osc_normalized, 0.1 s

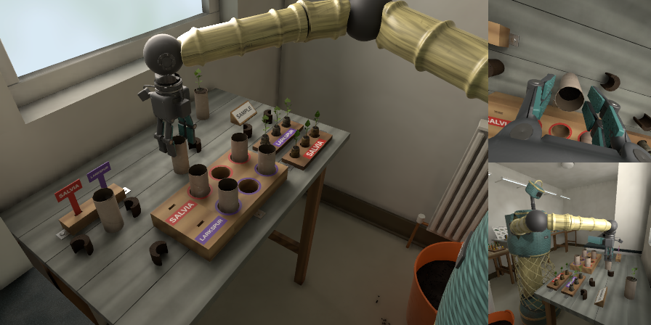R 846 -20 944, 0 0 -100, 5 -100 0, 60. Camera 258 434 1451, 49 -61 -62, -78 -62 0

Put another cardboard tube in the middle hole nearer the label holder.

[0.000, 0.000, 0.000, 0.000, 0.000, 0.000, 0.28]
